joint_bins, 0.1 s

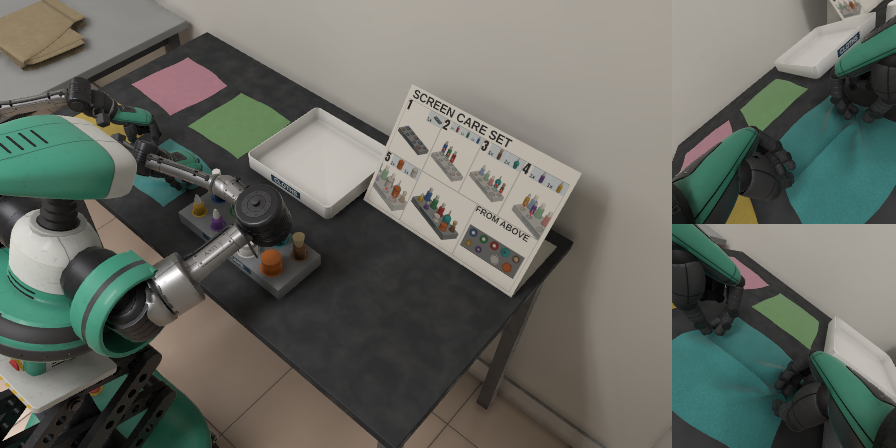R joints 131 22 -93 122 65 -84 102, 478 71 15, 3 12 -99, 100 7 4, 11, tips 15 35 124, 24 61 125, 6 60 124, -10 41 62, -21 40 56. L joints 122 87 -84 133 87 -62 32, 502 221 26, -1 -13 -99, -94 33 -3, 0, tips 15 -40 124, 25 -54 125, 6 -54 125, -10 -41 63, -21 -39 57. Torso joints 60. Base. Camera -159 -912 1124, 52 41 -75, 62 -78 1

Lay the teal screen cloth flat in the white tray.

128 128 128 128 129 128 128 61 128 126 128 128 129 128 128 130 128 128 128 128 128 128 129 128 128 128 128 128 128 128 19 128 129 128 128 128 128 128 127 128 128 128 128 128 128 129 128 128 128 128
